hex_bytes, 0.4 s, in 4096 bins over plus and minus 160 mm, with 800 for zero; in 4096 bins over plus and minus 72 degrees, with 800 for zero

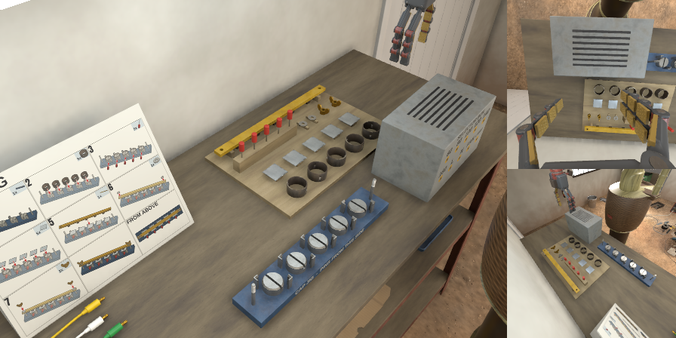R 382 616 1105, 1 100 0, -61 0 -79, 116. Base. Camera 1740, 0 67 74, 100 0 0

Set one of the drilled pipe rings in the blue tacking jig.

6439917758017FB6F5884800800800
